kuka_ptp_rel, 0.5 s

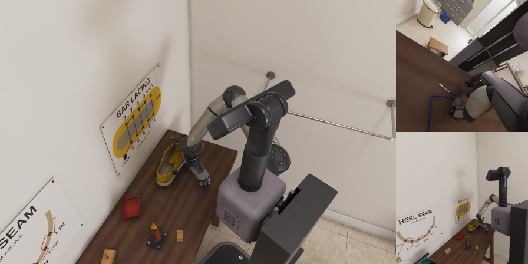R joints 112 24 33 108 143 59 46, 321 -91 16, 0 0 -100, -99 12 0, 14, tips 14 21 91, 14 58 92, 6 36 62, -8 34 55. Torso joints 746. Base. Camera -161 426 1098, 48 -49 -73, -71 -71 0

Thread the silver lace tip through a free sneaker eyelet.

PTP_REL {A1 1.36, A2 2.08, A3 -0.39, A4 1.12, A5 -0.87, A6 1.16, A7 -0.21}
